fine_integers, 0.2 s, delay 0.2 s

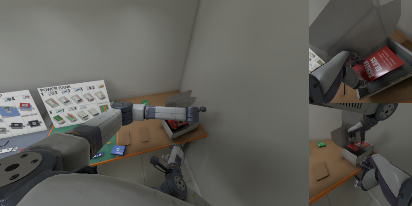R 339 19 101, 34 39 -86, 89 -42 17, 40, tips 15 20 124, 21 74 125, 4 74 125, -12 75 122, -27 77 109. L 547 13 109, 0 0 -100, -74 -67 0, 63, tips 15 -10 125, 23 -86 126, 6 -89 125, -10 -42 57, -22 -41 51. Base. Camera 127 24 692, 66 22 -72, 31 -95 0
33913,1856,10132,-24155,-16092,-7828,3970,1526,1972,12420,2095,7442,12517,408,7442,12521,-1243,7515,12179,-2737,7680,10913,54682,1262,10938,-28669,12793,76,6276,1452,-1018,12458,2341,-8648,12570,617,-8940,12521,-1005,-4250,5653,-2204,-4129,5141,0,0,0

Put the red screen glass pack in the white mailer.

33890,1904,10147,-24145,-16097,-7829,3943,1541,1959,12420,2092,7448,12514,410,7449,12517,-1245,7502,12178,-2733,7674,10912,55343,680,10946,-28713,12620,29,4812,1597,-2628,12278,2262,-7874,12563,610,-8050,12421,-1023,-4264,5717,-2154,-4130,5188,-1,3,1
